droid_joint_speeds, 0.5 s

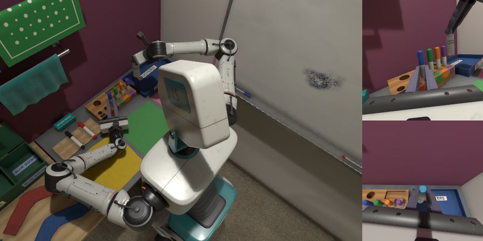R joints 118 56 -104 110 -113 73 -114, 596 -287 956, 70 -10 -71, -14 -99 0, 23. L joints 85 19 -124 104 -36 -62 -51, 571 -74 828, 81 -59 0, -59 -81 0, 17. Torso joints 208. Base. Camera -84 300 1799, 27 -46 -85, -78 -62 8

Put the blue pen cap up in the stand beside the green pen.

[0.00, 0.00, 0.00, 0.00, 0.00, 0.00, 0.00, 1.00, 0.00, 0.00, 0.00, 0.00, 0.02, 0.01, 0.00, 0.75, -0.001, 0.000, 0.000, 0.000]
